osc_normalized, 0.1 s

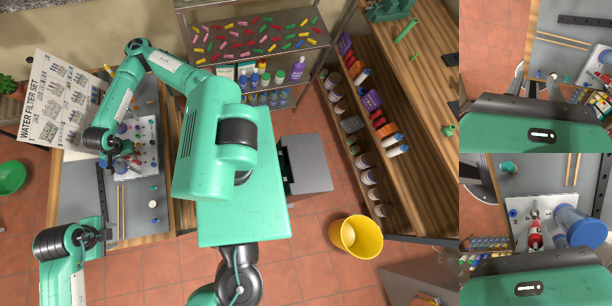R 468 -176 1030, -1 -1 -100, 98 20 -1, 25. L 465 119 1130, 0 0 -100, 11 -99 0, 50. Base. Camera 73 113 1836, -2 -31 -95, -99 10 -1

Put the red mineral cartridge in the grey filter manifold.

[-0.001, 0.000, -0.005, 0.000, 0.000, 0.000, 0.79, 0.000, 0.000, 0.000, 0.000, 0.000, 0.000, 0.10, 0.000, 0.000, 0.000]
